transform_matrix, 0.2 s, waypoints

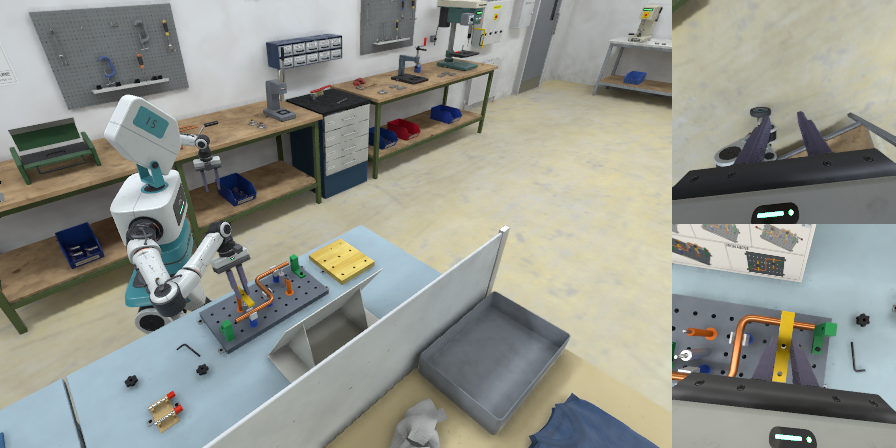R 369 -338 146, 17 -30 -94, -86 -50 0, 24. L 202 469 183, 0 0 -100, 98 17 0, 50. Base. Camera 541 -1418 1147, 14 82 -56, 98 -18 -2
right matrix: 0.474 -0.864 0.171 0.369 -0.812 -0.504 -0.296 -0.338 0.342 0.002 -0.940 0.146; gripper: 0.024
left matrix: -0.173 0.985 0.001 0.202 0.985 0.173 -0.001 0.469 -0.001 0.001 -1.000 0.183; gripper: 0.050
base: 0.000 0.000 0.000

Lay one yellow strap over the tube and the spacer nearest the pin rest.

right matrix: 0.474 -0.864 0.171 0.369 -0.811 -0.504 -0.297 -0.338 0.343 0.002 -0.939 0.142; gripper: 0.000
left matrix: -0.173 0.985 0.002 0.201 0.985 0.173 -0.001 0.469 -0.001 0.001 -1.000 0.183
